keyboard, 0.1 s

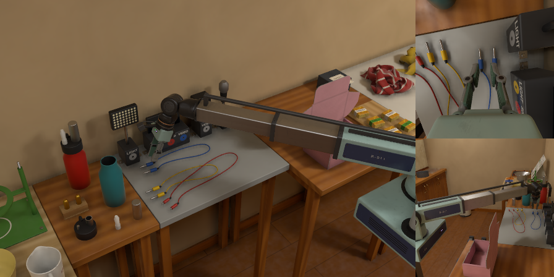R -211 1178 1410, -36 92 -18, -43 1 90, 23. Base. Camera 1248, 0 61 79, 100 0 0

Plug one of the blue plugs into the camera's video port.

> w1
